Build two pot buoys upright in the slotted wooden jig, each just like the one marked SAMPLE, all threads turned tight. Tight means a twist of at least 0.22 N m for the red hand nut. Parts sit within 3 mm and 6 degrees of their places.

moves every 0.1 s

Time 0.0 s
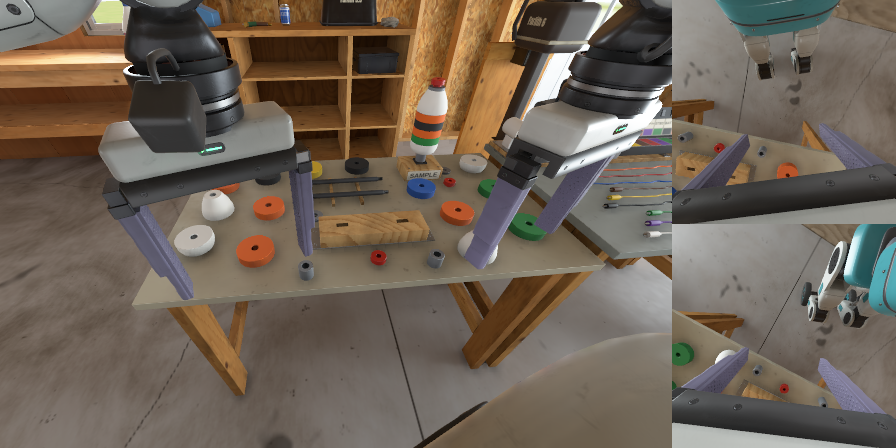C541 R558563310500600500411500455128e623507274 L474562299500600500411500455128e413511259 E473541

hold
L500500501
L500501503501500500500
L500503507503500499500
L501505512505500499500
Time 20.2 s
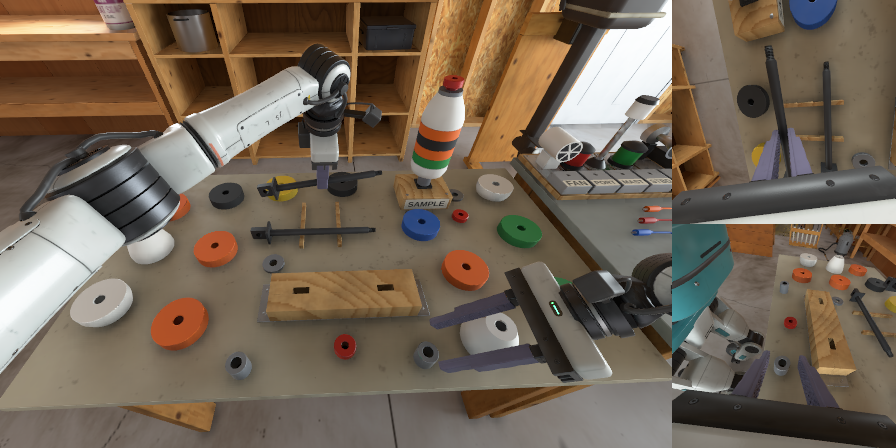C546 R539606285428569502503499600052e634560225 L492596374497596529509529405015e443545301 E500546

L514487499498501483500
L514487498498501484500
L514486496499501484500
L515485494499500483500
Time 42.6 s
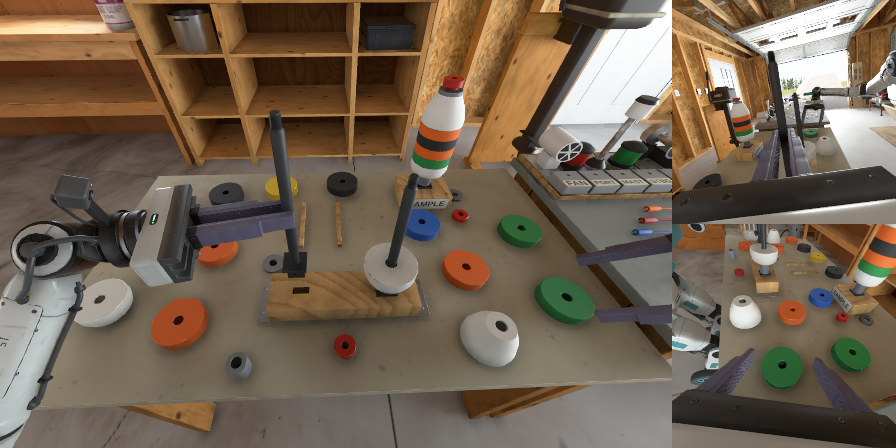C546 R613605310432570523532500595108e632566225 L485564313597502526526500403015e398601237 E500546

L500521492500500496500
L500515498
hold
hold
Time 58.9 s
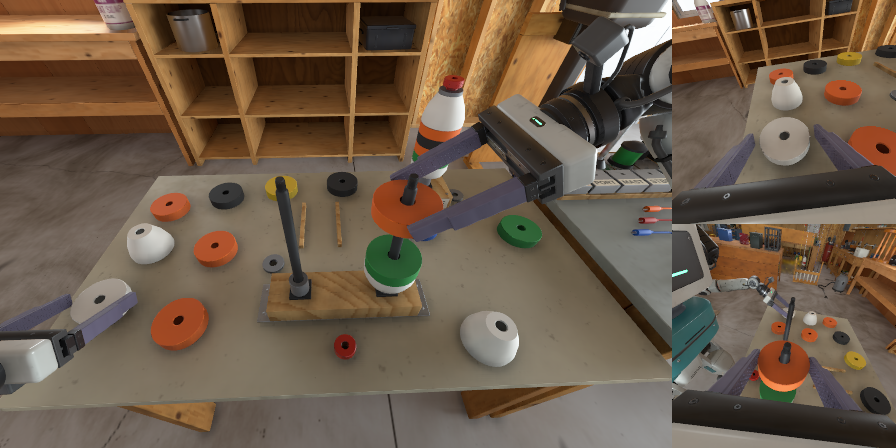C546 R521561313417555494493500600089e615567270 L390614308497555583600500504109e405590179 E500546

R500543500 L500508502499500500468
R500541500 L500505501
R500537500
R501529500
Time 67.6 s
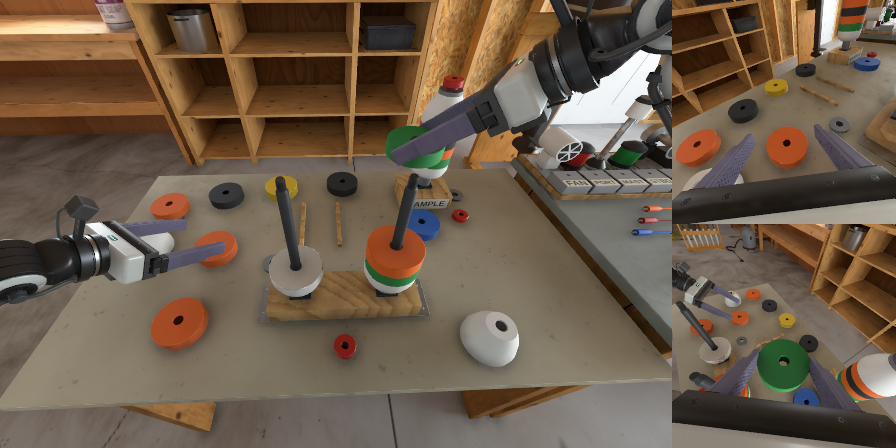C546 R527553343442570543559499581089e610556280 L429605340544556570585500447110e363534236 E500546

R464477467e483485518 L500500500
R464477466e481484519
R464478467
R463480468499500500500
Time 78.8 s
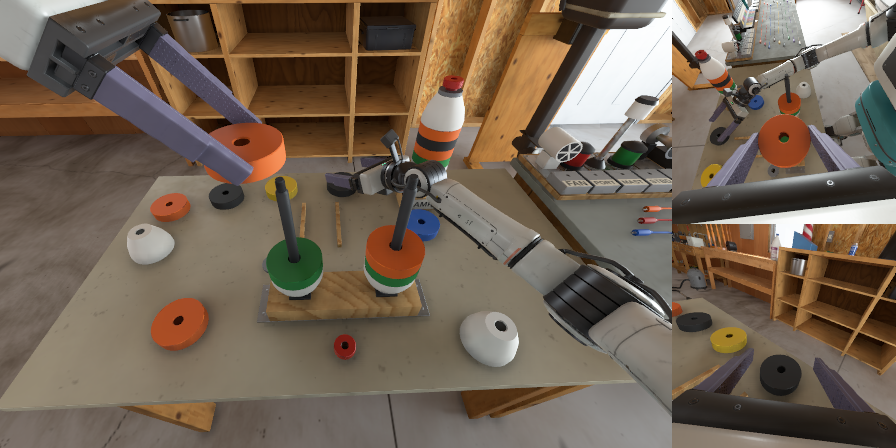C546 R506605400446543573580500560110e581577287 L478540313564577505509500400088e383495256 E500546

L525503492500508499500
L513501496
L504501499
hold
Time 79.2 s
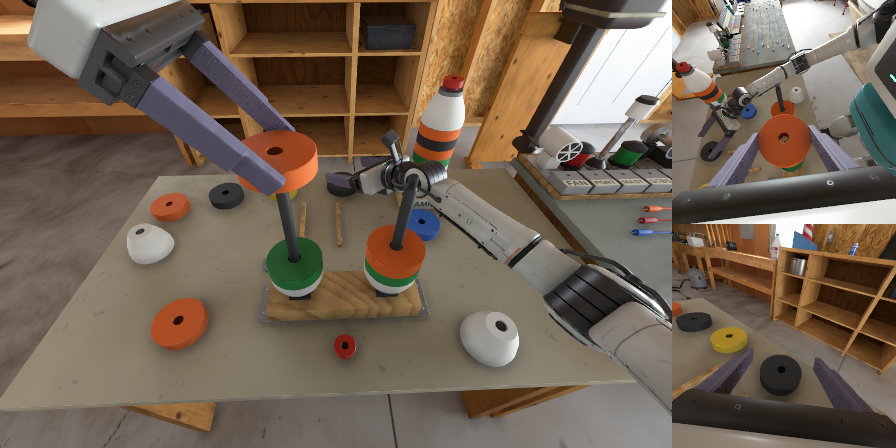C546 R506605400446543573580500560110e581577287 L486541311565576501501500400088e387493260 E500546

hold
R499505501 L499506500
R498511503 L499513500
R497514503 L499517500
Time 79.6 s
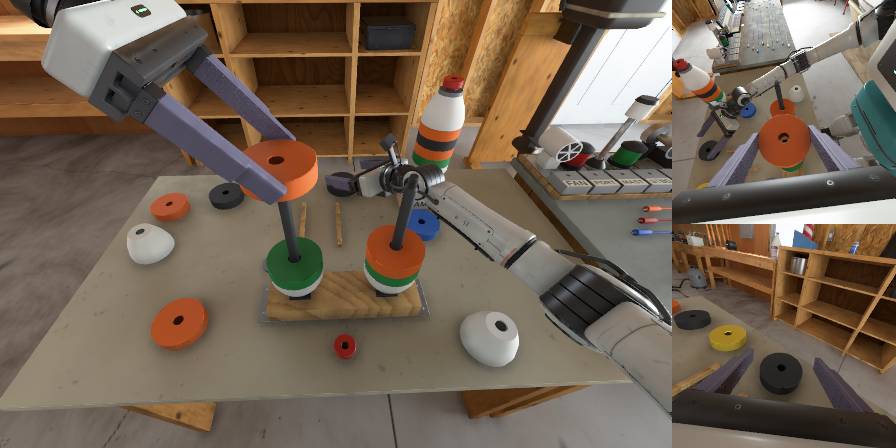C546 R505608401446543573580500560110e580577287 L485544311565576501502500400088e386494260 E500546

R497513503 L499517500
R497514503 L500519500
R497515504 L500523500
R497514504 L500531500
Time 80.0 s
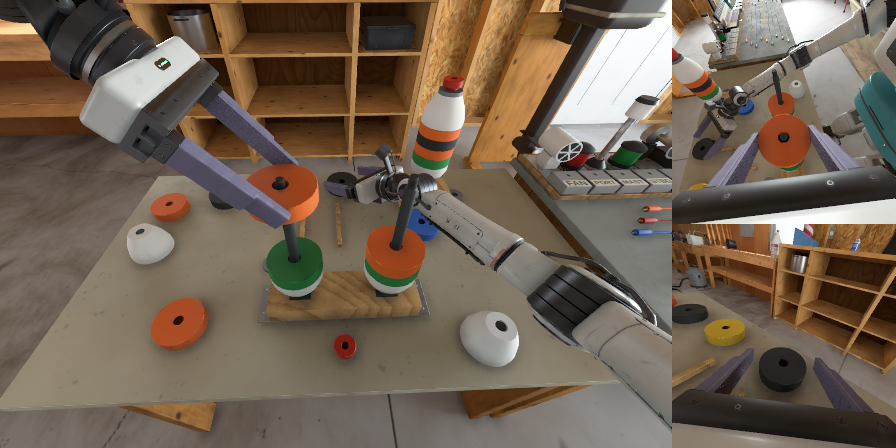C546 R504614402446543573580500560110e576578287 L485554311565576501502500400088e385497261 E500546

R498512503 L500537500
R498510502 L500542500
R498509502500500500466 L500543500
L500540500
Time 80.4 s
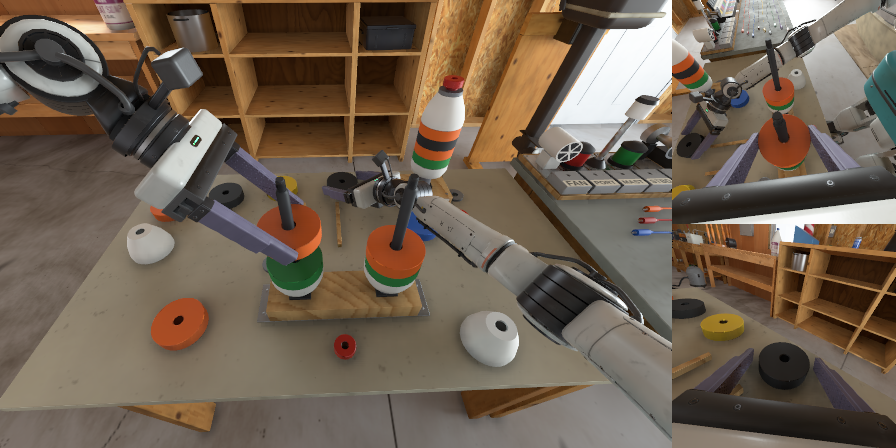C546 R503619403446543573580500560110e573579288 L485572311565576501501499400088e384502265 E500546

R500502501 L499536500
R500500500 L499527500
L500518500500500500522
L500509500
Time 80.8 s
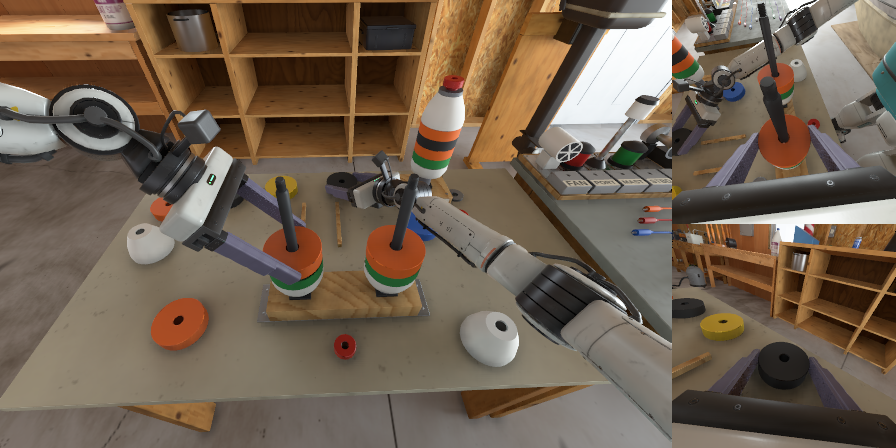C546 R503618403446542573580500560089e573579288 L485583311565576501502499400088e385505268 E500546

L500503500
hold
hold
hold
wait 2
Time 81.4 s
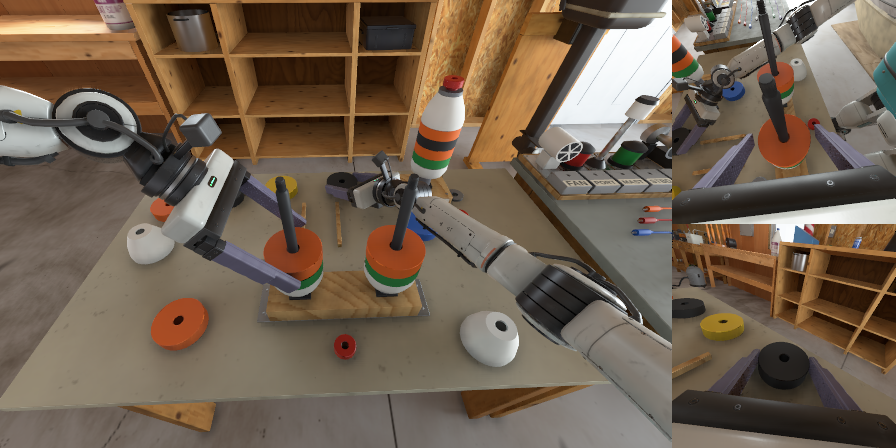C546 R503618403446542573580500560089e573579288 L485583311565576501502499400110e385506269 E500546

R500489500 L492491500
R500475499 L483481500e487502484
R501461494500498500500 L472475501501499501500e481505477
R502455487500495500500 L463475503500497501500e479505472
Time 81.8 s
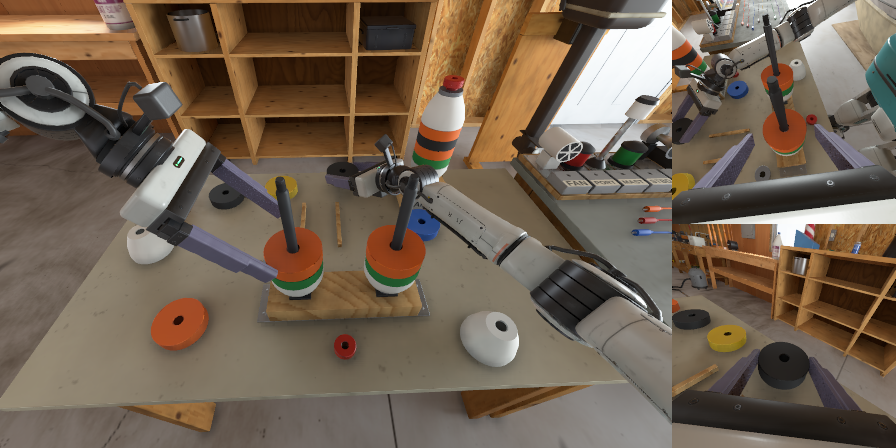C546 R503609402446543572580500560089e577577288 L478576311564577502502500400110e380507262 E500546

R504455477500491500500 L455482507500495501500e479508470
R505457469500489500500 L449492510500492502500e480513470
R506459464499487501500 L446497511499491502500e482517472
R506460461499486501500 L446499512499491502500e484518474
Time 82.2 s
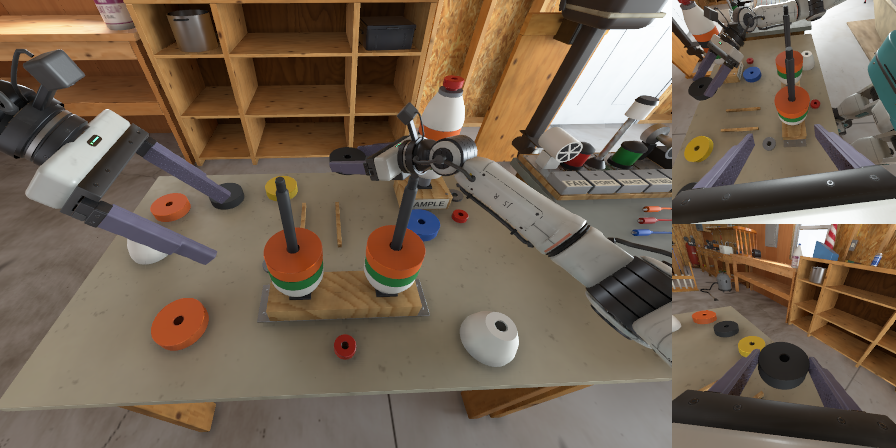C546 R506588388434543562568500573089e591571286 L454571316562578509514500401110e371512249 E500546

R506461460500486500500 L446500513499490503500
R506461460500486500500 L446500514499489503500
R506461460500486500500 L446499517499487504500
R507461461500486500500 L448499520499484504500
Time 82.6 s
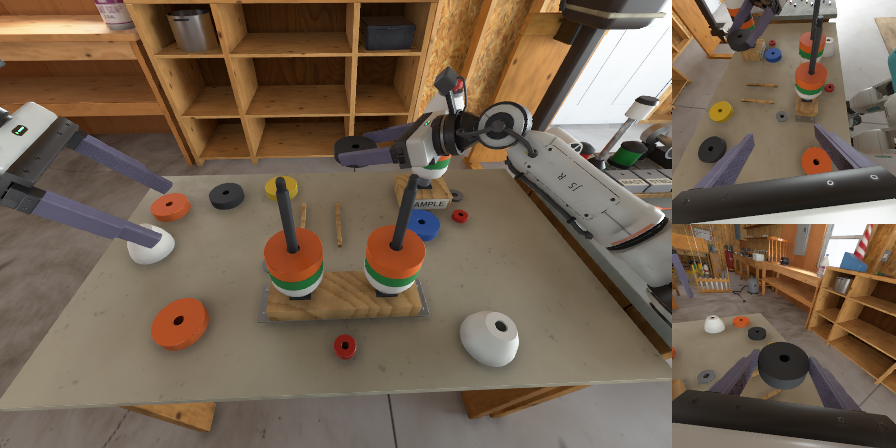C546 R509571371423543548553499585089e603566282 L431570322557580519532500405110e366519240 E500546

R507460461500486501500 L455499523499482504500
R507460460500486501500 L463498525498482504500
R507461460499486500500 L474498525498482505500
R508460460500486500500 L483498523498483504500
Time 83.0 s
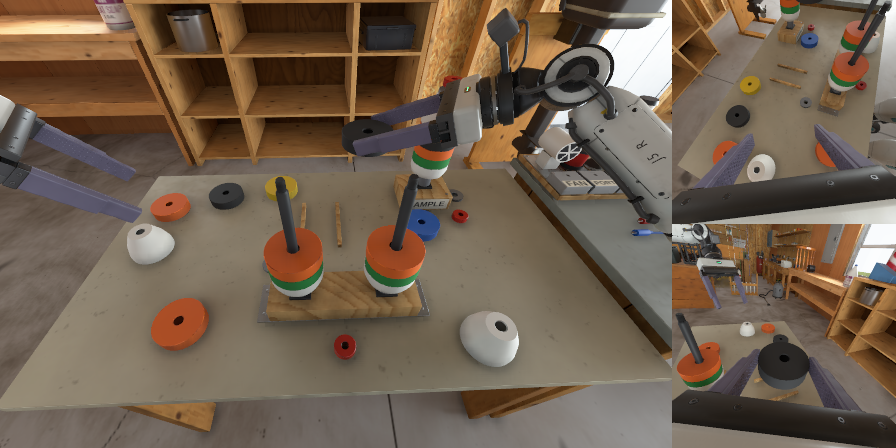C546 R513554354416543532535500594089e610560279 L416570332545584530556500417110e366518239 E500546

R508460459500485501500 L490498519499486503500e504492508
R508462458500485501500 L494499514499490502500
R509469454500485500500 L497500508499494501500
R511478450499484500500
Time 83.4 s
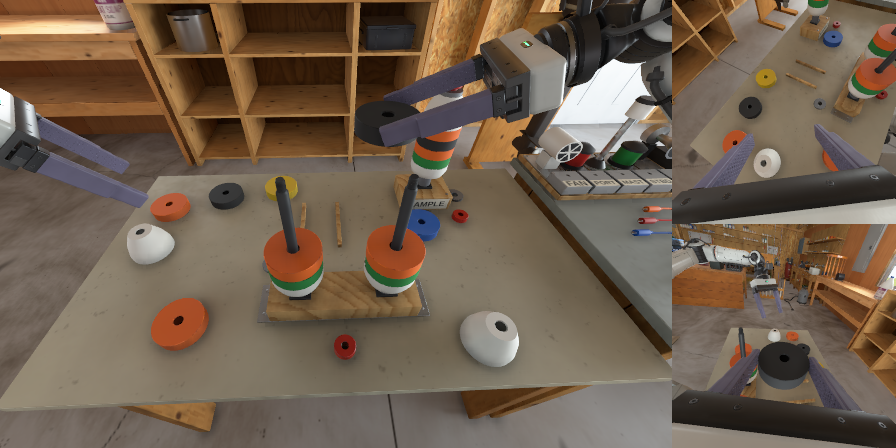C546 R517540334411543513515499599089e614554277 L414569337539585534566499425110e368515242 E500546

R512491449499484501500
R511501451500486501500
R509504459500488500500
R507503470499491500500
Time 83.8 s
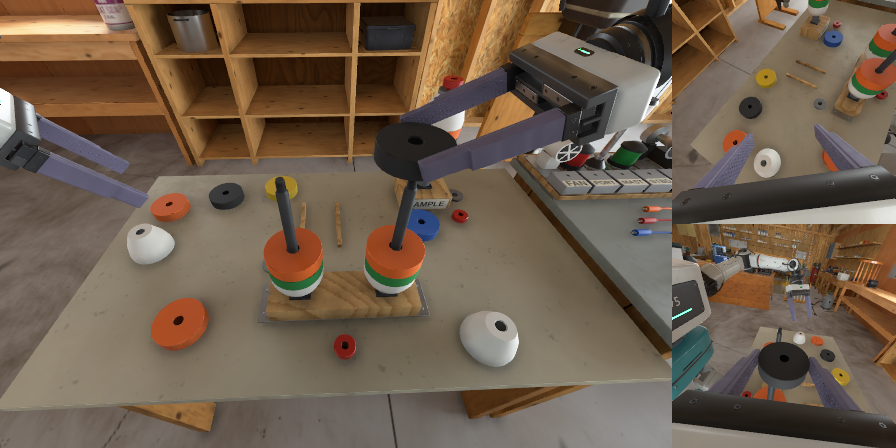C546 R521539315410543496496499600089e619555271 L414569337539585534566499425110e367515242 E500546

R504502484499495501500
hold
R500499500500499500500
hold
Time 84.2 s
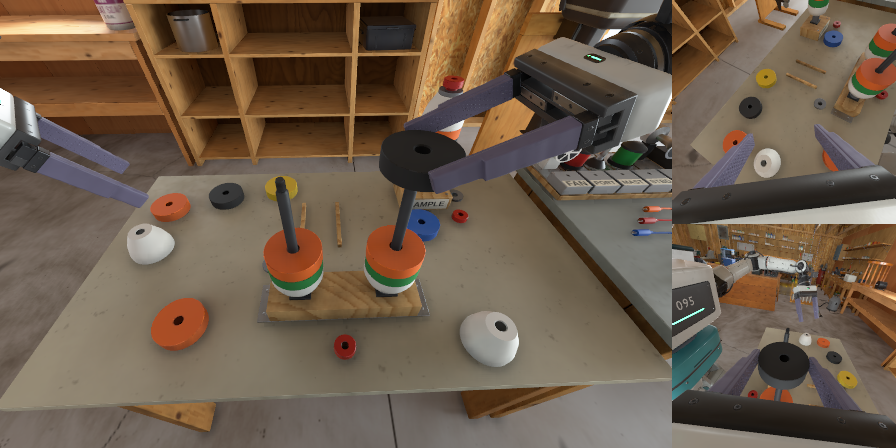C546 R522540313410543493493500600089e620556270 L414569337539585534566499425110e368515242 E500546

hold
hold
L499499500
L496499499501499500500
L491498498501498501500
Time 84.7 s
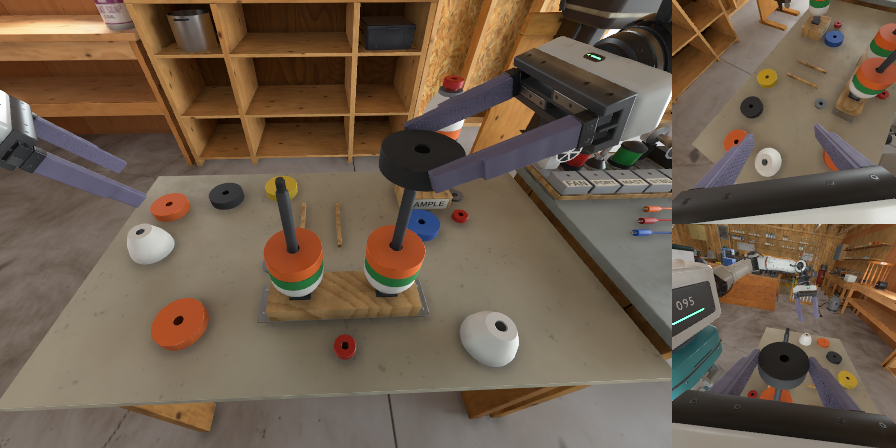C546 R522540313410543493493500600089e620556270 L413569337539585535567500425110e367515241 E500546

L486498496500497501500
L482498495500496500500e497504490
L480497494500496500500e496505487
L478497493500496500500e495510486
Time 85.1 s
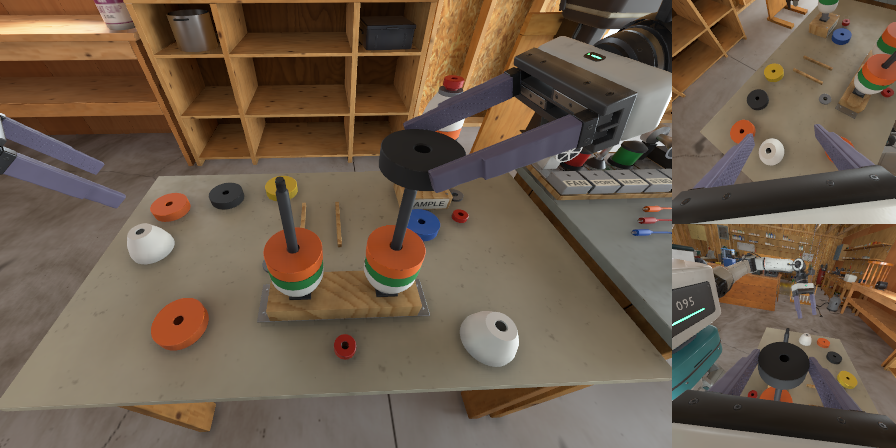C546 R522540313410543493493500600089e620556270 L405567335537585538571501430110e366518237 E500546

L477499492500495500500e495512486
L477501490500494500500e495515485
L479502490500495499500e495518486
L482504490500496499500e496520490
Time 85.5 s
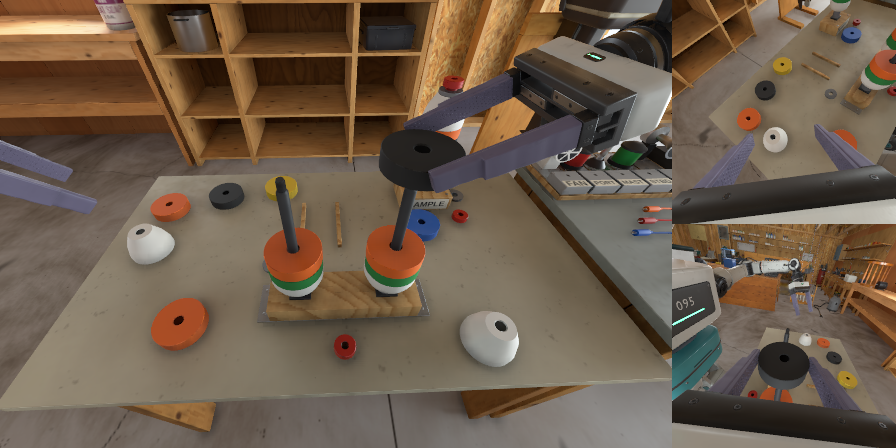C546 R522540313410543493493500600089e620556270 L395568331535584541576500435110e363525230 E500546

L485506491499496498500e497521492
L489507493499497498500e497525495
Re500499499 L494508495499498498500e499526499
L499509497499499497500e500526504
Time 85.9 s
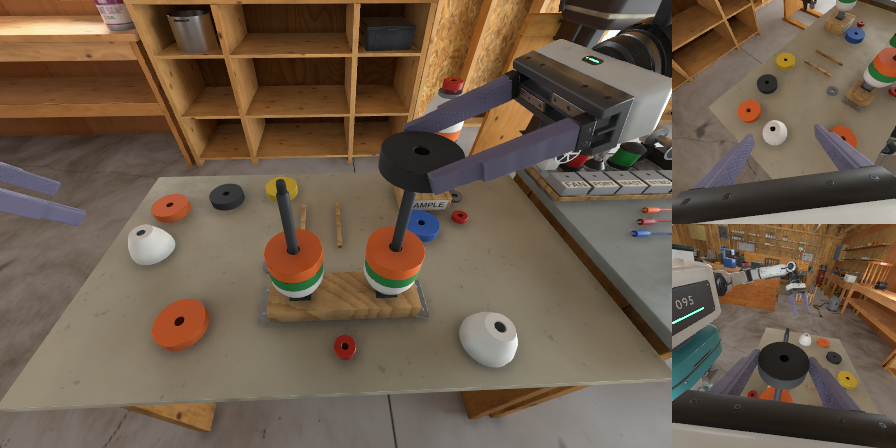C546 R522540313410543493493500600089e620556270 L392572328536583542579497439110e362537228 E500546

L505507501499500497500e501524506
Re502499499 L509507502499501498500e503523511
L514505504499503499500e504522515
L517503506499504500500e505520518
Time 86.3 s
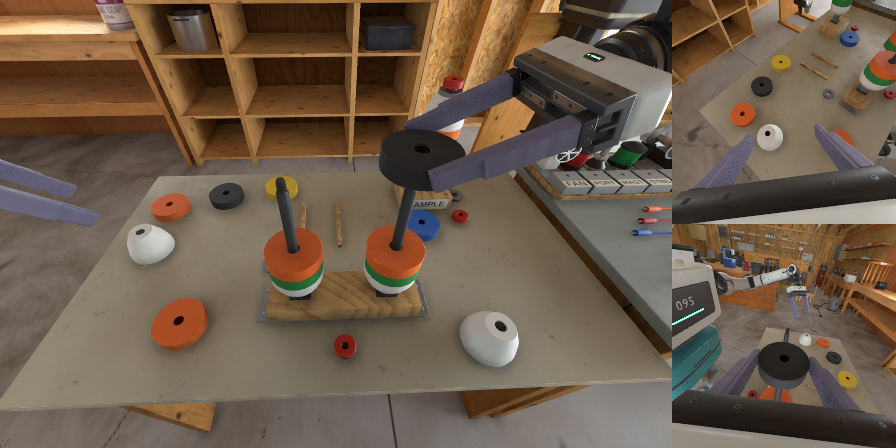C546 R522540313410543493493500600089e620556270 L395574329539583540577494437110e363547233 E500546

L519501508500504500500
L520499509500505501500
L520497510500505501500
L520495510501505502500
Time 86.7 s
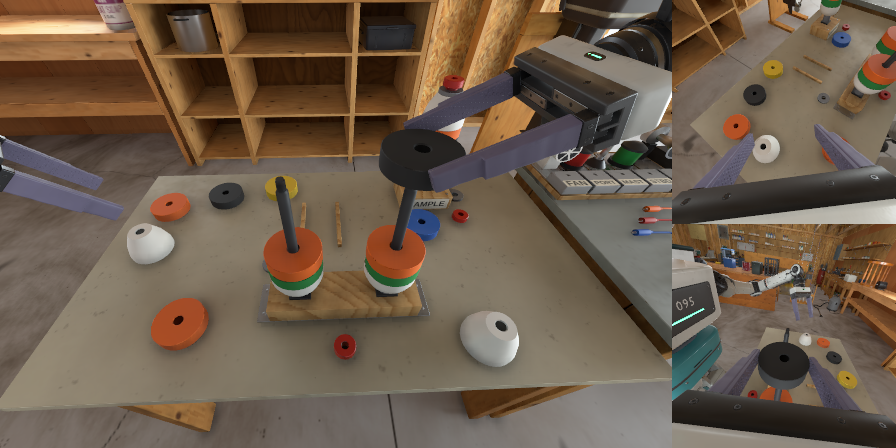C546 R522539313410543493493500600089e620556270 L405573333541583537572494431110e366553243 E500546

L519494509501505502500e507503520
L518493508501504502500e506500518
L515494507501504503500e506500516
L512495505501503503500e506500515
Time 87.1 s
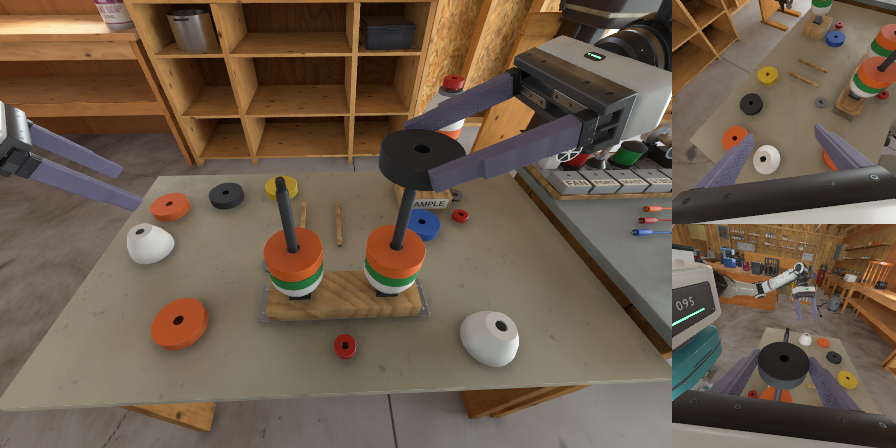C546 R522540313410543493493500600089e620556270 L412570337540585535568499426110e369554251 E500546

L509495504501502502500e504499510
L506496502500502501500e503499507
L504497501
hold
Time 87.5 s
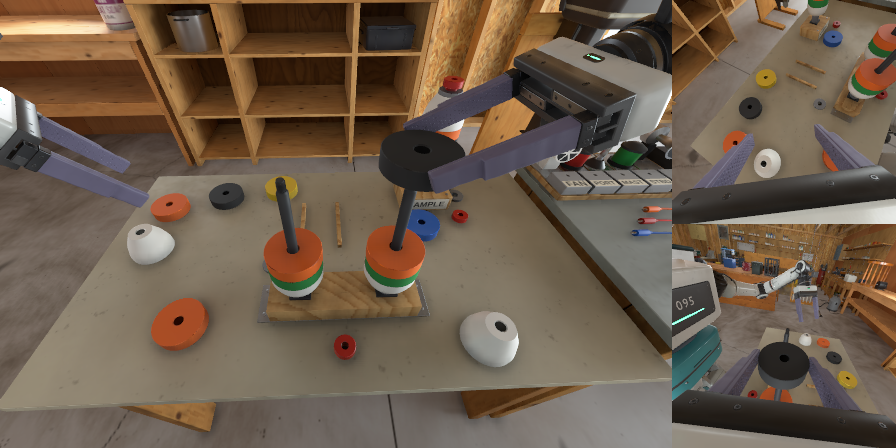C546 R522540313410543493493500600089e620556270 L414569338539585534566500425110e371554255 E500546

hold
R500501500 L499502502501499500497
R499507500 L495508508501496499500
R499513500 L489515516502493498500
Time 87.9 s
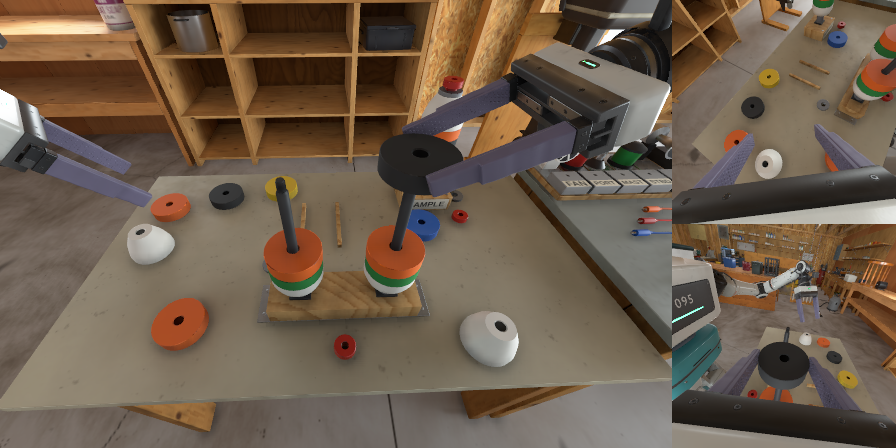C546 R522541313410543493493500600089e620556269 L414570339539585536568500427110e371554254 E500546

R500517500 L484524525503489497500
R500519501 L480530531505486496500
R500523501 L478533534506485496500
R500527500 L476534536506484496500
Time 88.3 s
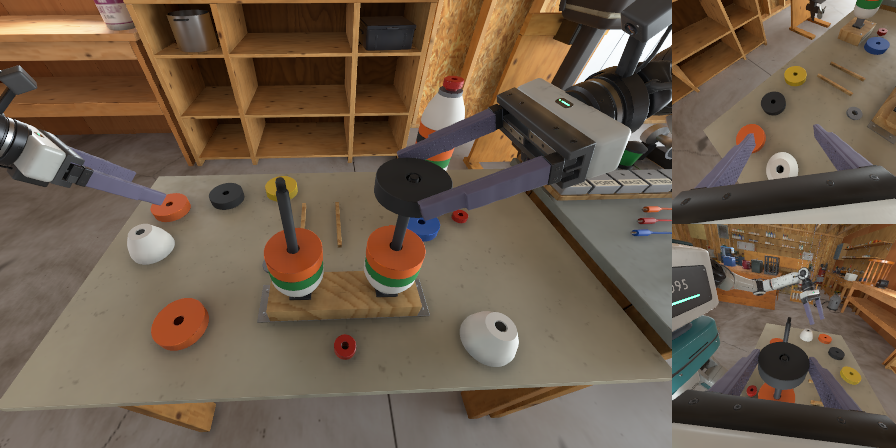C546 R522551313410543493493500600089e621560266 L404584353535579550582500443107e371559251 E500546

R500535500 L476534537506484497500
R500541500 L476534537507484497500
R500543500 L476534535507484497500
R500539500 L477532533506485498500
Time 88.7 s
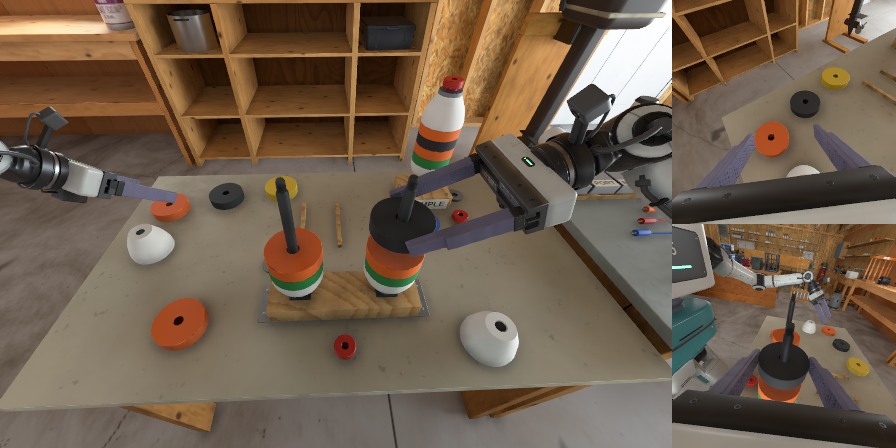C546 R522568313410542493493500600089e622566260 L394599369525573564593500463107e374566252 E500546

R500530500 L481526527505487499500
R501521500500500500522 L486519520504490499500
R500511500 L493510511
L498503504
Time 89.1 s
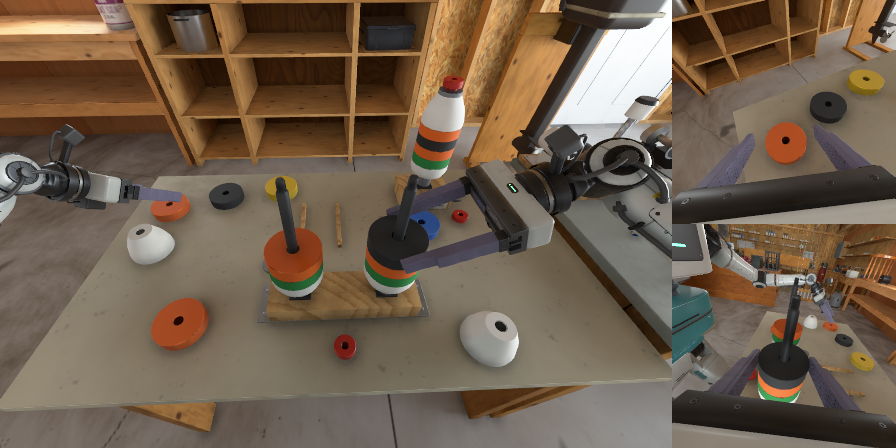C546 R522576313410542493493500600089e622569257 L389606376519570569597500474107e378570255 E500546

L499499501501499501500
hold
L500500500500500500500
hold
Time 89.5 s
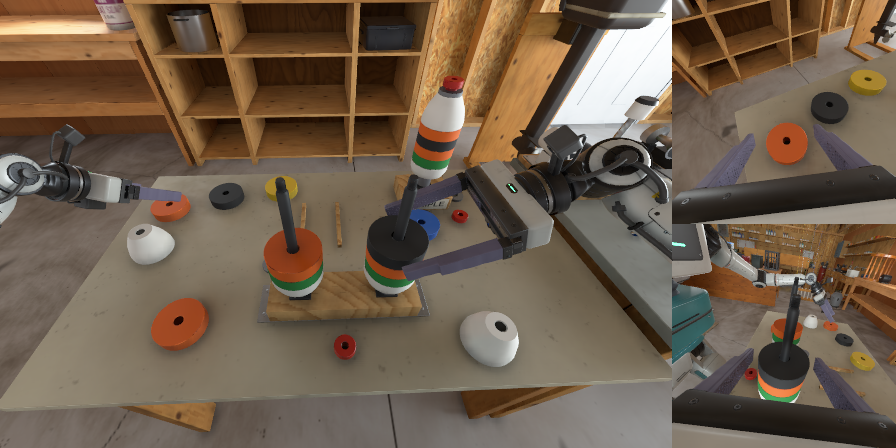C546 R522576313410542493493500600111e622569257 L389606376518570570597500475107e377570255 E500546

hold
R511494501 L501505501
R524490501500500499497 L501510503
R537492498500499498500 L501513503
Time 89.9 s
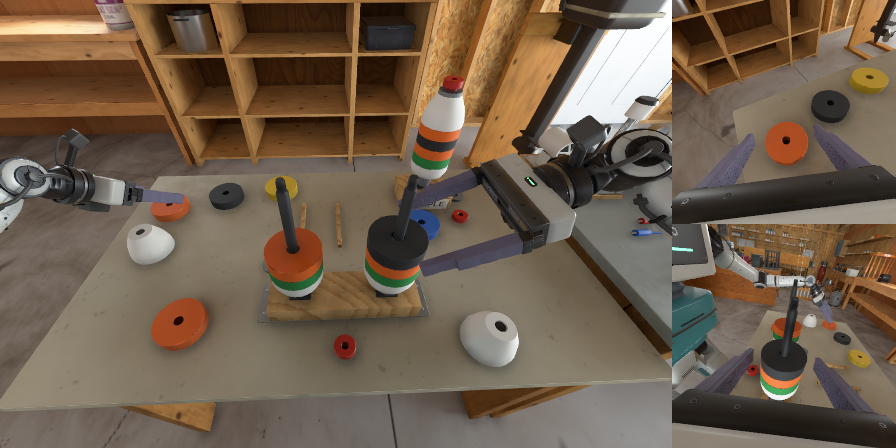C546 R529573313410543493493500600111e624567256 L389609377518570569597500475107e378571255 E500546

R544499493500498496500 L502513503
R545513485501496493500 L502515504
R542527478501493490500 L501516504
R541535475501492489500 L501514504
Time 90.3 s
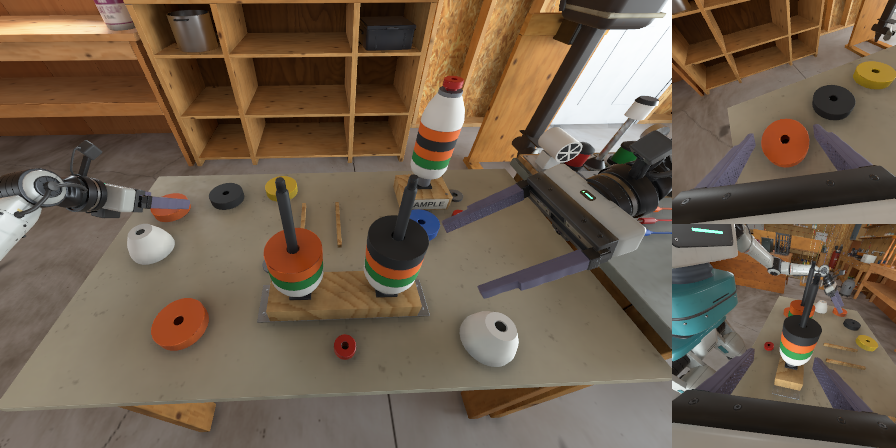C546 R548581306416553488486500599108e631561247 L389615379518570569597500474107e380574257 E500546

R540536476501493489500 L501512503
R539535476502493489500 L501509502
R537533477502493489500 L501508502500500500469
R530527481502495491500 L501506501
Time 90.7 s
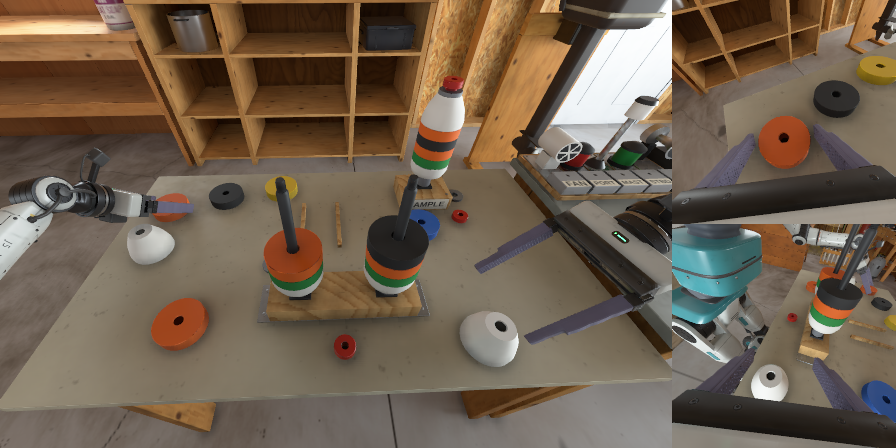C546 R565596296427566482476500597108e635553237 L390619380518570569597500474107e382575258 E500546

R523520486501496493500
R513511493
R504504498500499498500
hold
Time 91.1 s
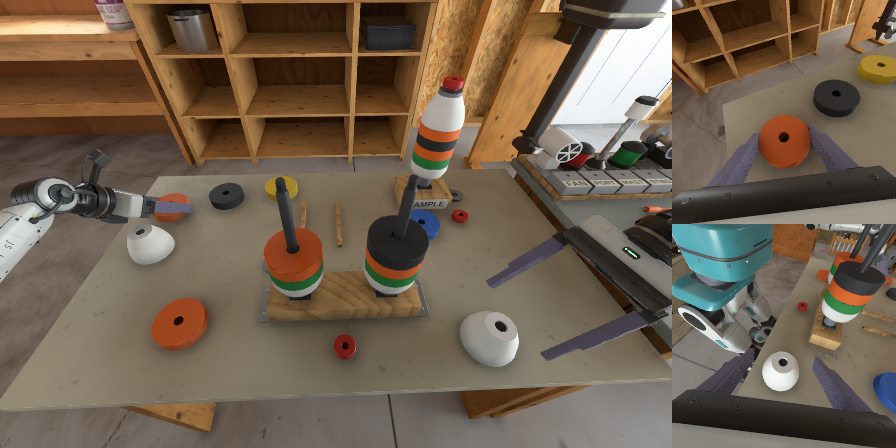C546 R569600293431570481473500596108e636549234 L390620380518570569597500474089e382575258 E500546

hold
hold
hold
L500488500
L501475499
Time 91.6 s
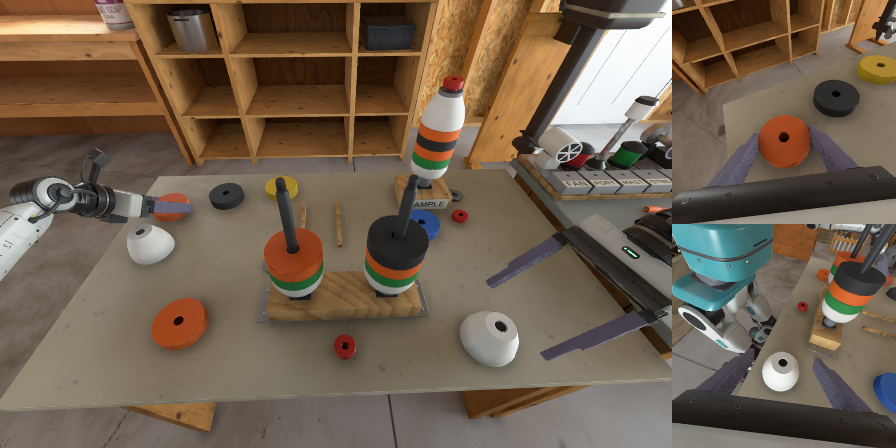C546 R569600293431570481473500596108e636549234 L390618379518570570597500475089e382575258 E500546

L508464496500503500500
L517459493500507500500
L528461488500511500500
L538467483500515500500
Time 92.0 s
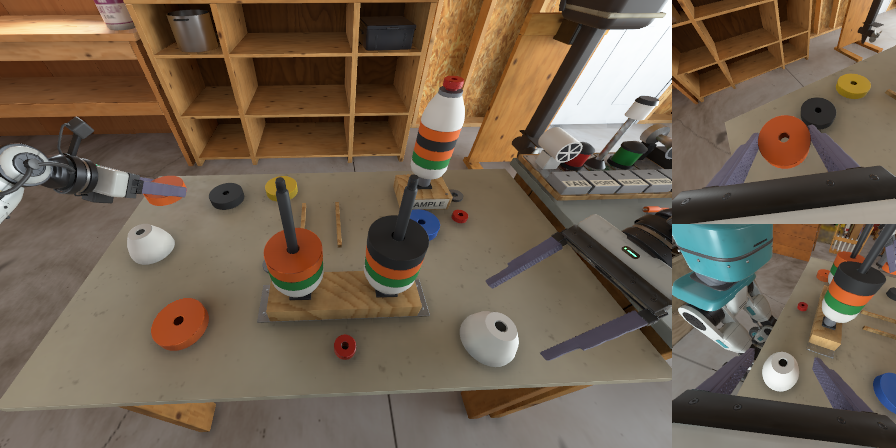C546 R569600293431570481473500596108e636549234 L397601376524570568594501466089e378569257 E500546

L545472480500517499500
L546473479500518499500e500498503
L546474479500518500500
L547474479500518500500
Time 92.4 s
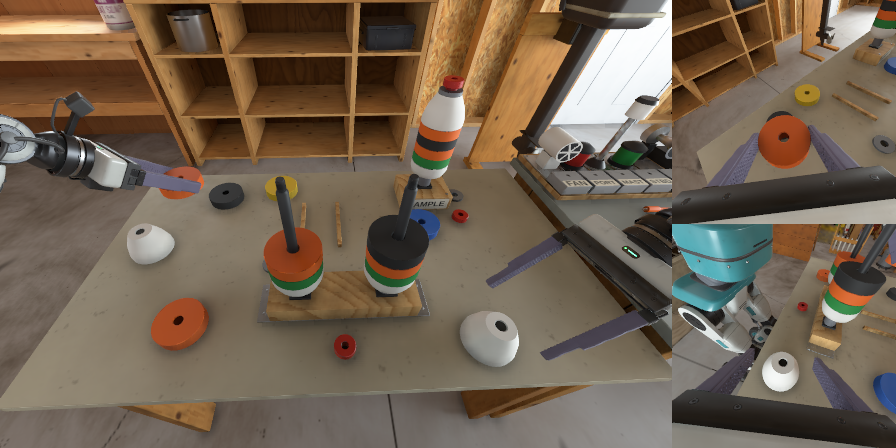C546 R569599293431570481473500596108e636549234 L417589367541569559582501443089e377567258 E500546

L546474478499518500500
L546474478499518499500
L546474478500518499500
L545475478500518500500
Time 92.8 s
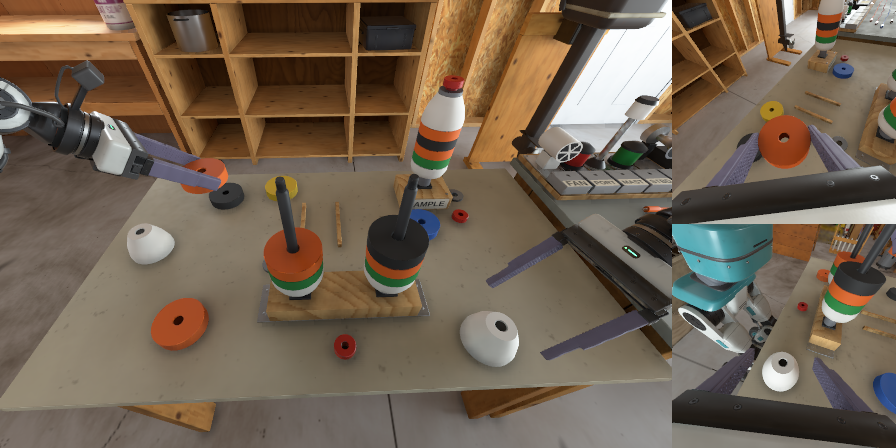C546 R569599293431570481473500596108e636549234 L437578358555570546564500423089e380565263 E500546

L545475478500518500500
L545474478500518499500
L544474477500518499500
L544474477500518500500
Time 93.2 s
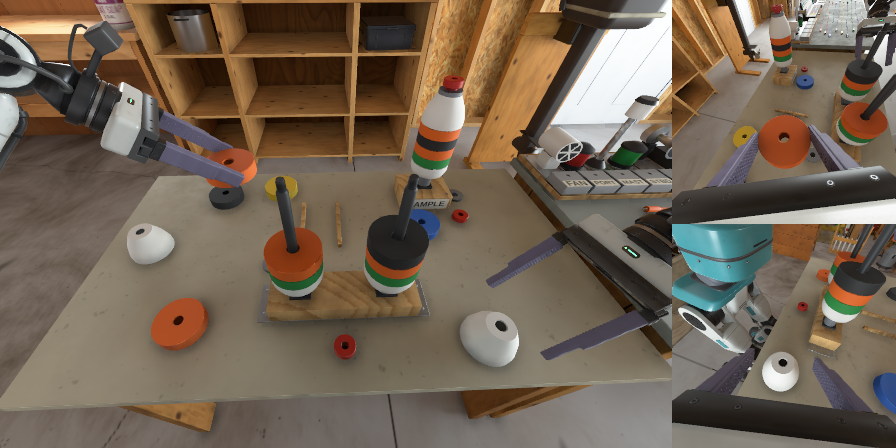C546 R569599293431570481473500596108e636549234 L456567348566569530541500409089e385562272 E500546

L544474477500518500500
L544474477500517500500
L543474477500517500500
L543474477500517500500
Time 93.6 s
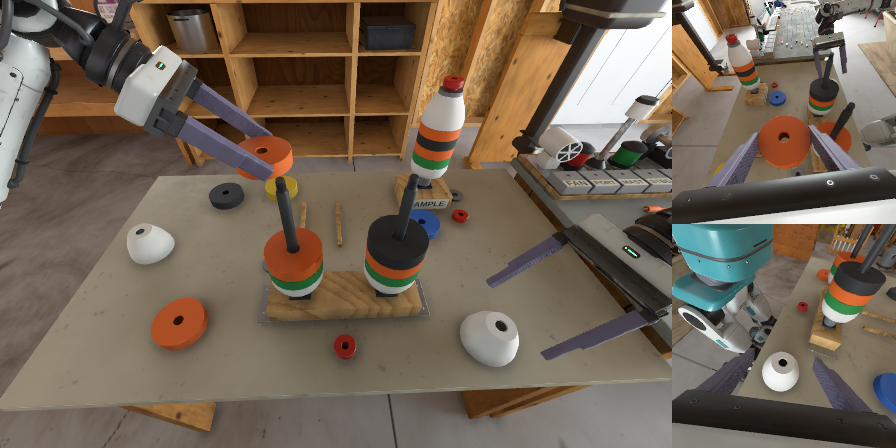C546 R569599293431570481473500596108e636549234 L476555338571570512515501401089e395557284 E500546

L543475477499518499500
L543475477500518499500e536485524
L543475477500517500500e538483522
L543476477500517500500e534477518
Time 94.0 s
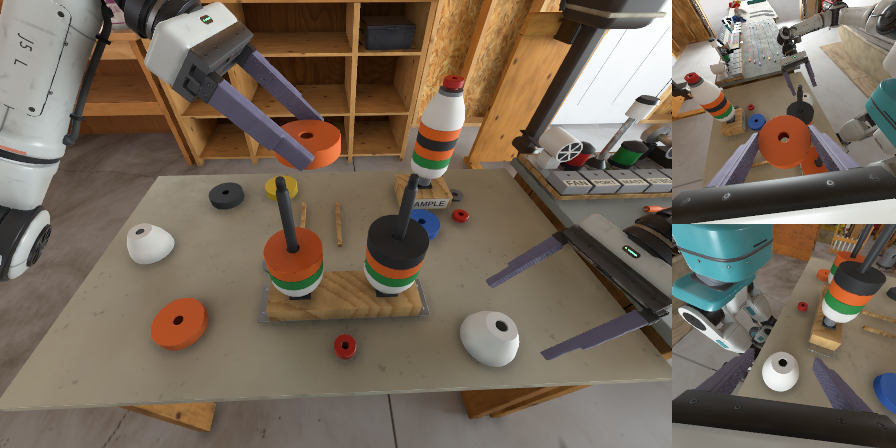C546 R569599293431570481473500596108e636549234 L495544328571570492488500401089e411550294 E500546

L544481477500517499500e530475514
L545489476500516499500
L545497476500515499500
L542503478500513500500
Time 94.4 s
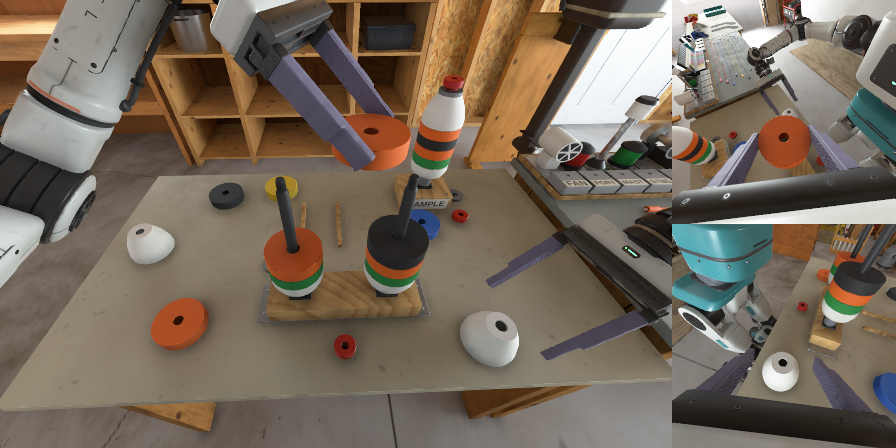C546 R569599293431570481473500596108e636549234 L512539318568570476466500406089e425542300 E500546

L533505483500510500500
L524503488501507499500
L512501494501504499500
L504500498
